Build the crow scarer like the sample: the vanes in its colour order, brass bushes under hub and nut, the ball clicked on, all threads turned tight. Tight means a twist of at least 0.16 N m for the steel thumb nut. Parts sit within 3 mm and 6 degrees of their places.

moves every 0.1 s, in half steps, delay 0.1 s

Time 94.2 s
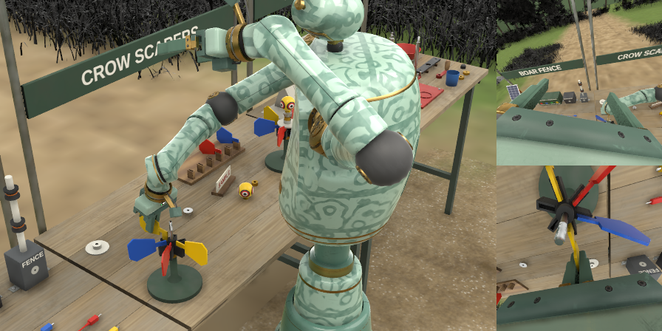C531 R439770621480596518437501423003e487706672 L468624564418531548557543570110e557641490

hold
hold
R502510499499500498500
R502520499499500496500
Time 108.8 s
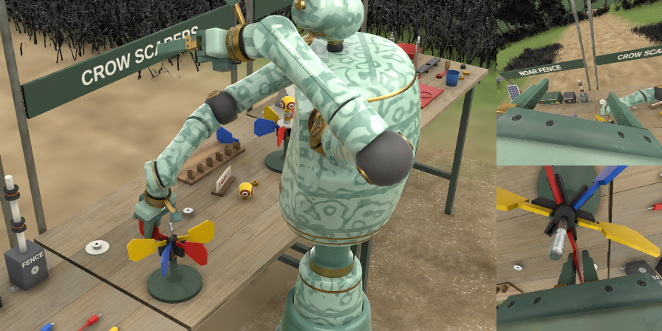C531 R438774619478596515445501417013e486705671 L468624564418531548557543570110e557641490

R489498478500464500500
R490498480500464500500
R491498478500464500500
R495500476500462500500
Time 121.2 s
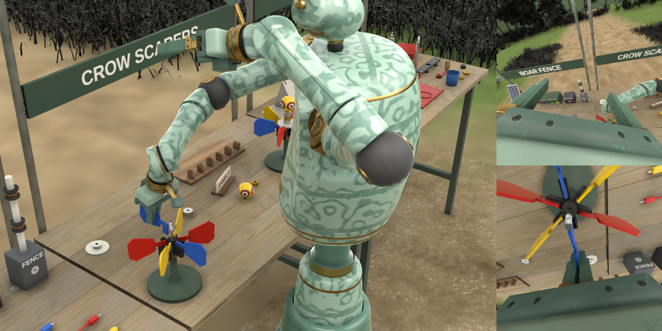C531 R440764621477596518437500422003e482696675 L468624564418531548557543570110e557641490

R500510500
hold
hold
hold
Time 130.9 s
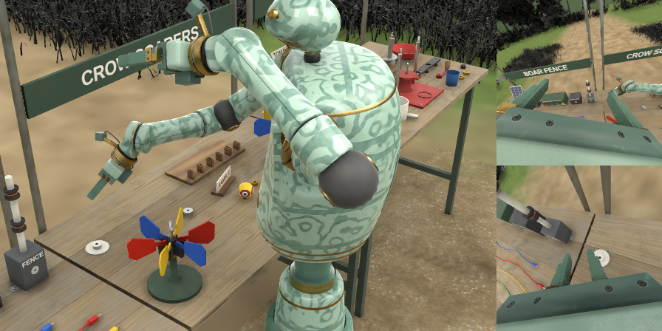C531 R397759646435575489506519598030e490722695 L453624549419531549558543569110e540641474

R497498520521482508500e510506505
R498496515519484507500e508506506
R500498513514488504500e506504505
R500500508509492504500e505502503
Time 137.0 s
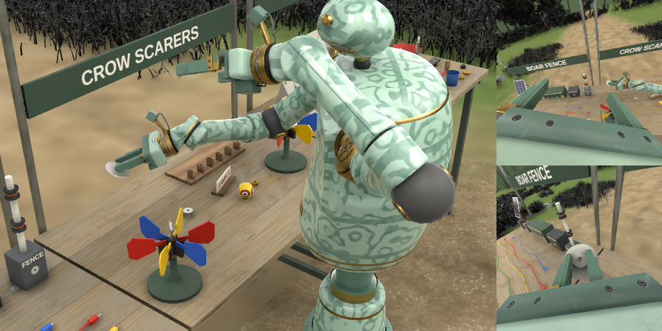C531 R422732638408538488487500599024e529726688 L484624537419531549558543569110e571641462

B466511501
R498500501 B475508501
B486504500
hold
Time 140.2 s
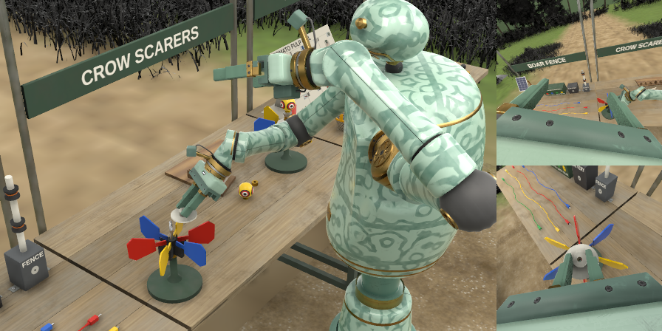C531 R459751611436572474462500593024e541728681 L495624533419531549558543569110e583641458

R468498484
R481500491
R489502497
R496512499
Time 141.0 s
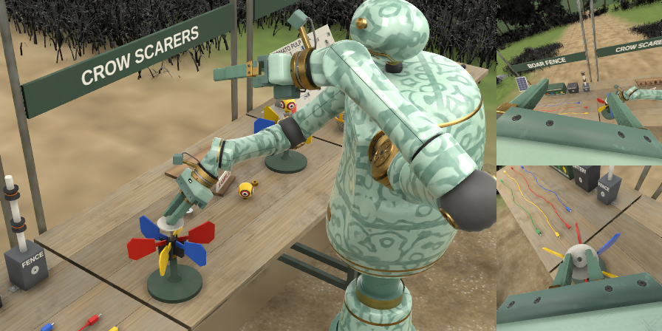C531 R452754608436572474462500593024e536727675 L495624533419531549558543569110e583641458

hold
R500520500
R500540500
R500546500e514516492
R502542499
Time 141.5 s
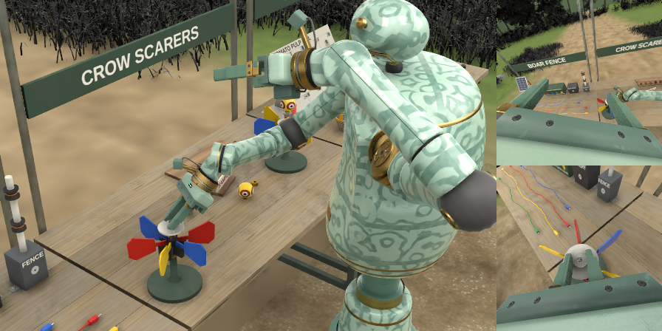C531 R452760608436572474462500593024e538729674 L495624533419531549558543569110e583641458

R502534499
R500520500
R500510500
hold
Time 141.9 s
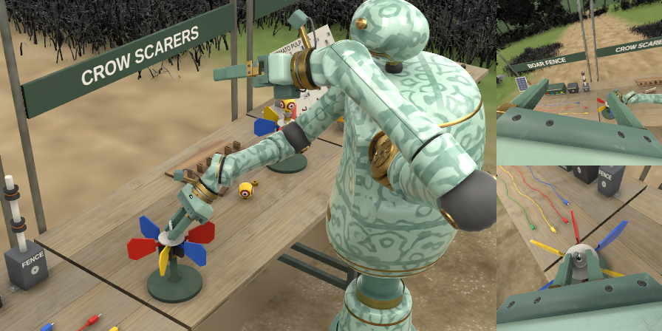C531 R452766608435572474462500593024e539730674 L495624533419531549558543569110e583641458

hold
R502502499500500500523
hold
R501500502
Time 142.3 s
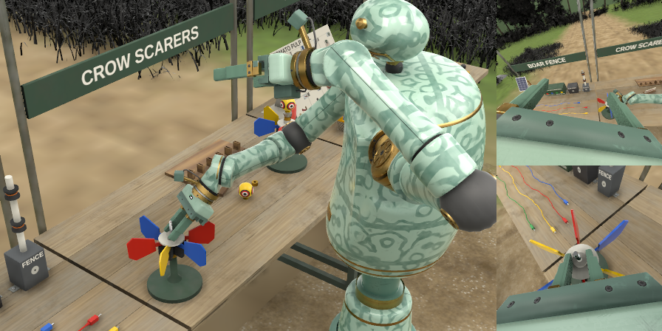C531 R453766608435572474462500593047e539730674 L495624533419531549558543569110e583641458

hold
R507490504
R524472510
R540456522500502500500
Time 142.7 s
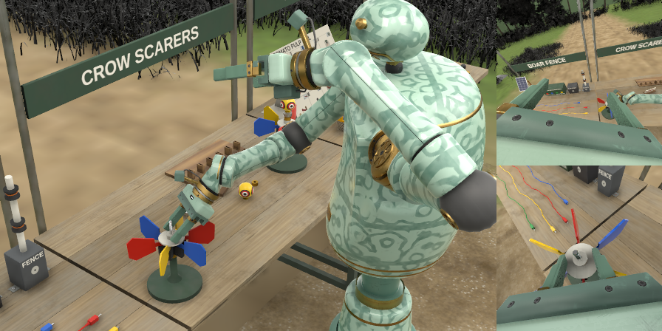C531 R453765608435572474462500593047e539730674 L495624533419531549558543569110e583641458

R547450534500506500500
R551454552500510500500
R550464573501516502500e548502551
R549476588501520502500
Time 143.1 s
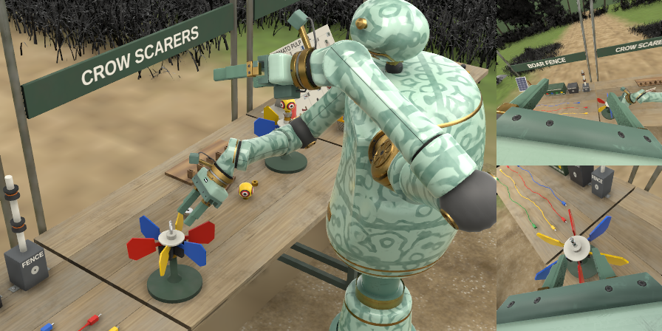C531 R464755618434571478468500595047e548730686 L495624533419531549558543569110e583641458

R549486596501522502500
R547492597501522502496
R545496597501522502500
R543500598501522502500e567474559
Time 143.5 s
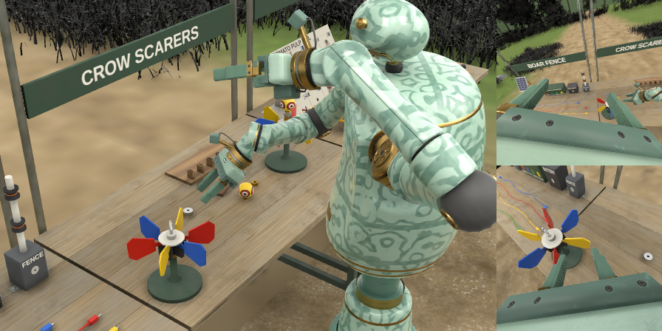C531 R474752636430570487481499598043e558728697 L495624533419531549558543569110e583641458

R544502600501522502500e569468559
R546506599501522502500
R546508601502522501500
R544512600502522501500
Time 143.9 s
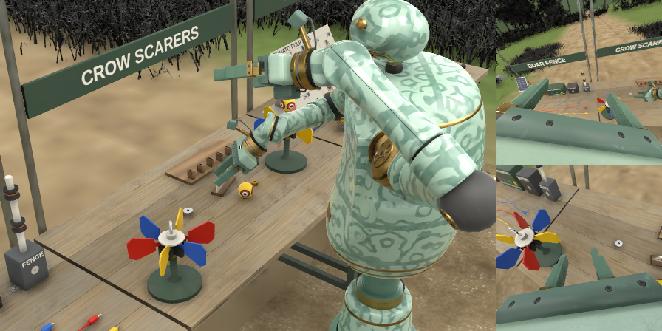C531 R484752657428569499498499600043e573720710 L495624533419531549558543569110e583642458

R541516598501522502500
R543518596501522502500
R543520596501522502500
R541524596501522502500e533428528
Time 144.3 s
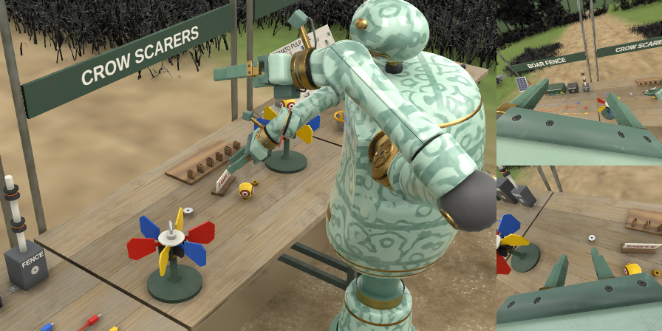C531 R493756679428568511514499599043e585705722 L495624533419531549558543569110e583641458

R540528595501522502500
R540532595502522501500
R538538593502522501500
R537544589501522502500
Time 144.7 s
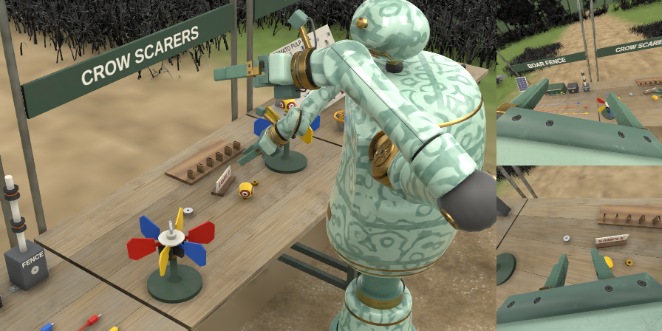C531 R502762700429567523530499595043e590689727 L496624533419531549558543569110e583641458

R535550585501522502500
R532558582501522502500
R529566577501522502500
R524576568501522502500
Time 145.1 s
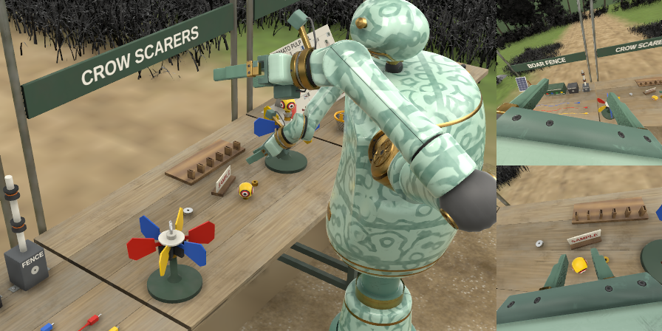C531 R510775722433566535547500588043e595691726 L495624533419531549558543569110e583641458

R518584555501522502500
R511580536501518502500
R504566520501514502500
R500544508500510500500
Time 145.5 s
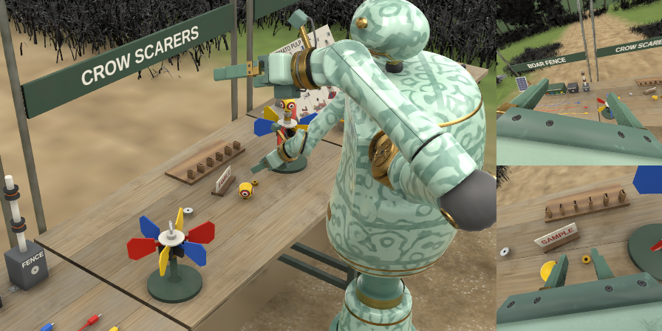C531 R514793733438564545559500581043e599708718 L495624533419531549558543569110e583641458

hold
R500502500
hold
hold
R495516504
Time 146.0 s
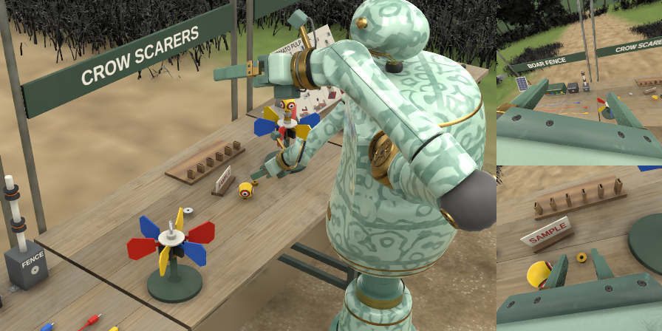C531 R514796733440565547562500579043e598711717 L495624533419531549558543569110e583641458

R488534510
R487538512
R488534510502500499489
R493522506
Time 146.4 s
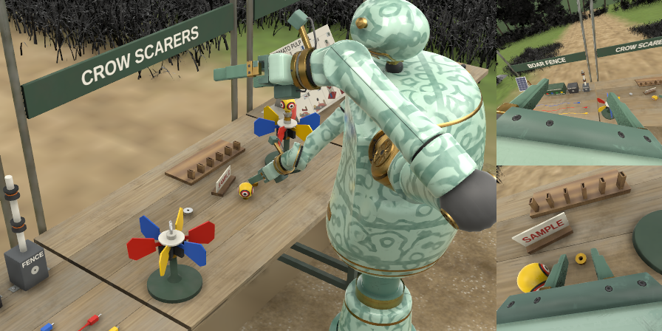C531 R512802735440564547562500579043e596716714 L495624533419531549558543569110e583641458

R497510503
hold
hold
R501500502500500500467
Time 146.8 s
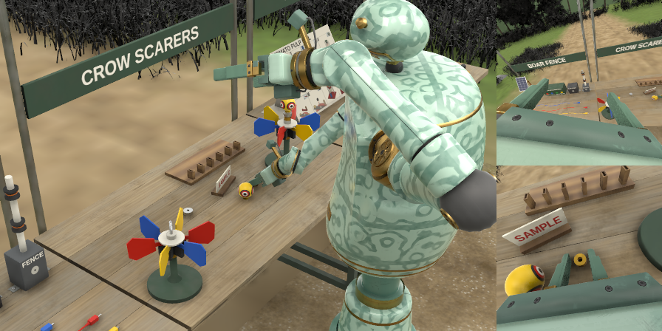C531 R511806736440564547561500579032e594718712 L495624533419531549558543569110e583641458

hold
R500500500
hold
R499496498
R501476498501500502500
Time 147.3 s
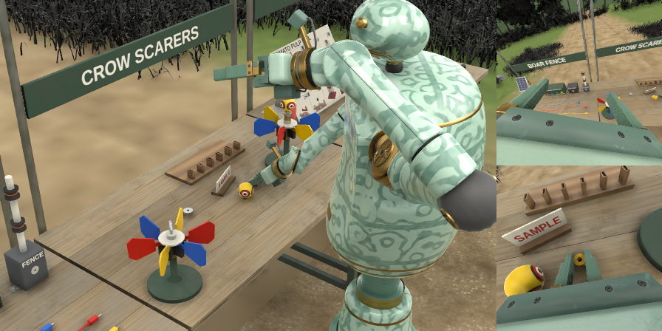C531 R511806736440564547561500579020e594718712 L495624533419531549558543569110e583641458

R505450494501496504500
R513426480505488509500
R518410463510480514500
R516408447511474518500
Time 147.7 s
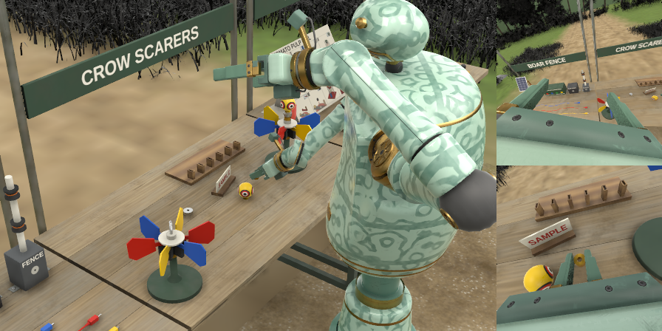C531 R513793733434560545557500582020e601707718 L495624533419531549558543569110e583641458

R508408435510472520500
R501414425510472520500
R494420414509472518500
R486430410507472517500
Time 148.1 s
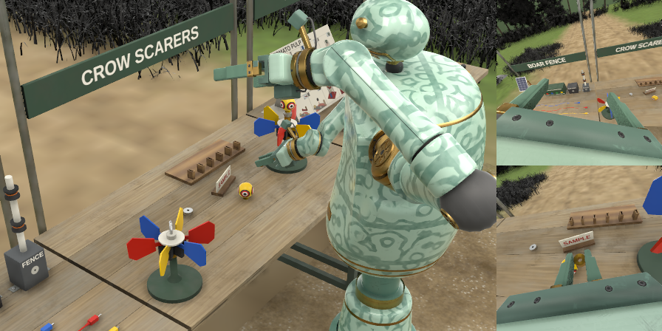C531 R515776720421549536541500591020e606698721 L495624533419531549558543569110e583641458

R478436404505472517500
R473444400503472516500
R468450397501472512500
R464458398500472508500
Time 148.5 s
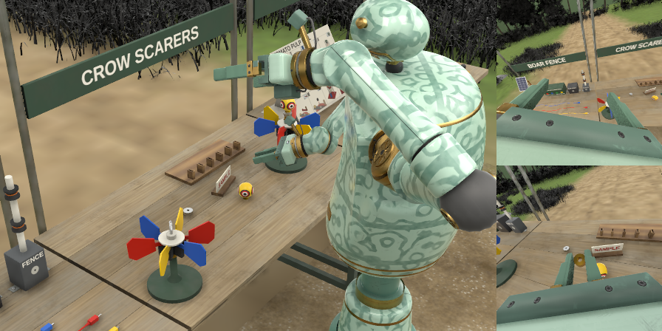C531 R510762699410538520521500598020e606696722 L495624533419531549558543569110e583641458

R461464397499470504500
R457470396501470502500
R453476397500472500500
R451480398499472496500
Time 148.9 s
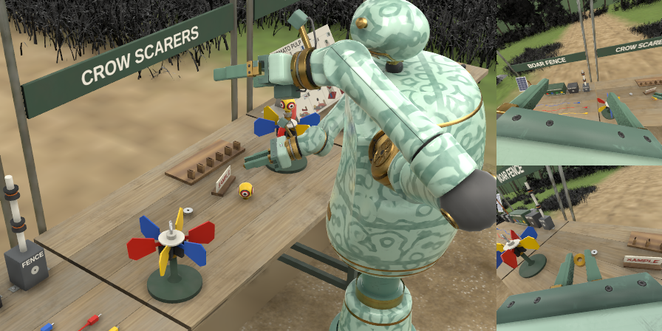C531 R501754674406534499498500600020e599705720 L495624533419531549558543569110e583641458

R451482396500470494500
R447486397502470491500
R446490401503470489500
R442494402504470484500
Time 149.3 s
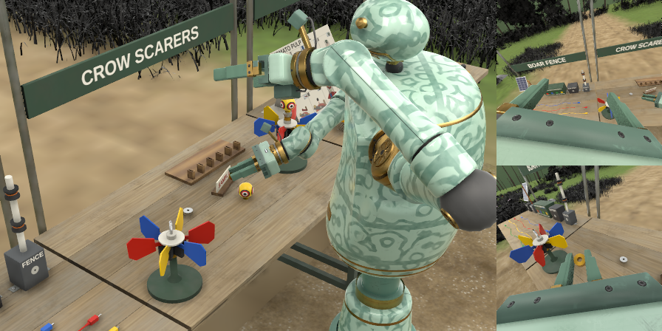C531 R491751655409538482481500598020e588713717 L495624533419531549558543569110e583641458

R440496403506472484500
R439498407506472484500
R439500412507470481500
R433502415509470481500
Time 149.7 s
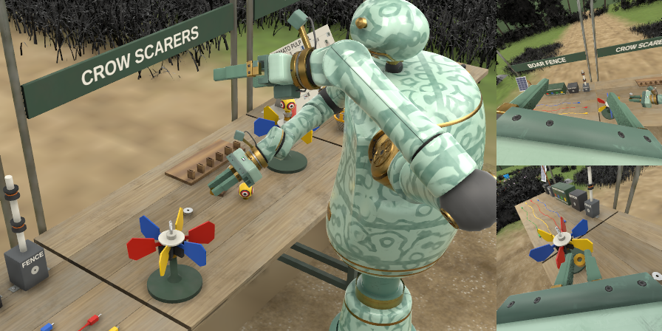C531 R476750631422550464458500591020e559718708 L495624533418531549558543569110e583641458

R433504420511474480500
R444502435510478485500e409484452
R458500456507484488500
R477500478502490493500
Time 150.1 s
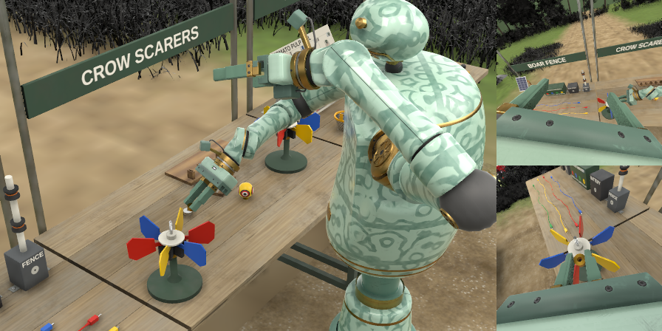C531 R464751617435562456443499582020e542715700 L495624533419531549558543569110e583641458

hold
R500498500500500500500
hold
hold
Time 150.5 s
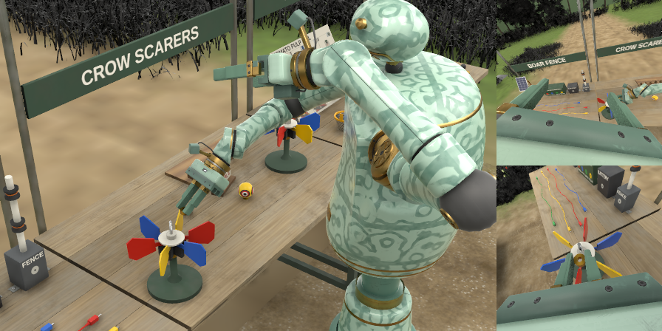C531 R461751614439564454440500580020e538714698 L495624533419531549558543569110e583641458

R484500488
R470498477
R465496475
R469498478
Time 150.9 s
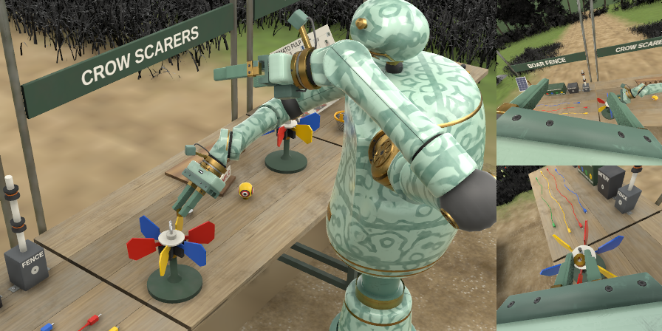C531 R458751611439564454440500580020e535714695 L495624533419531549558543569110e583641458

R481500485
R491504492
R498514499
R500520500
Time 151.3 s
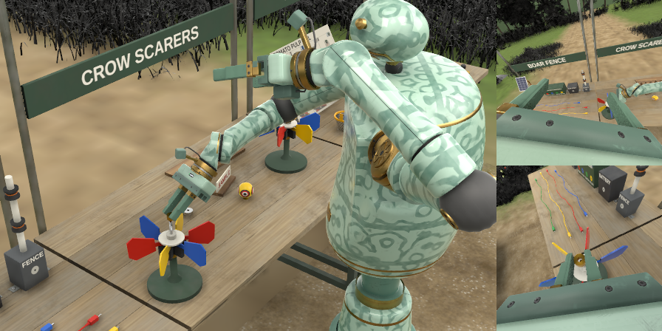C531 R453751608439564454440500580020e531714690 L495624533419531549558543569110e583641458

R502516499
hold
hold
hold
